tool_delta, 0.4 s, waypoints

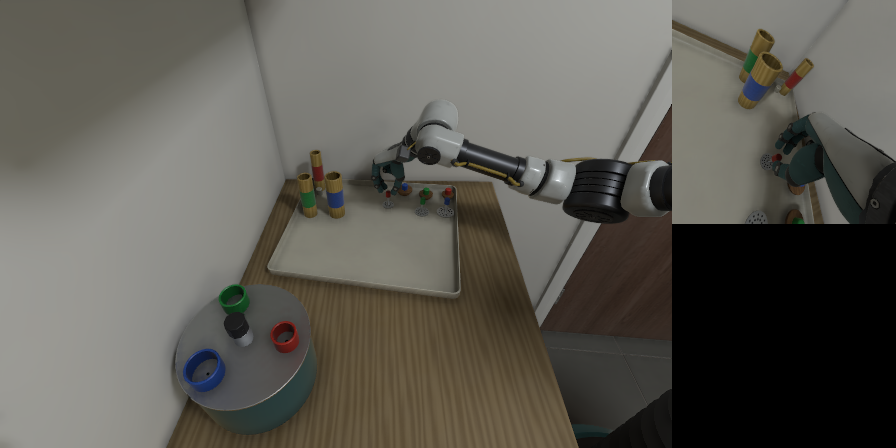R 87 515 697, 0 100 0, -77 0 63, 17, tips 15 31 124, 24 63 126, 6 63 125, -10 40 66, -22 39 59. Base. Camera 1325, -6 67 74, 100 9 0

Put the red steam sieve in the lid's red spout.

R500500512500500500485t500507500i500491500m500492500r500500500l501499501 B500500500
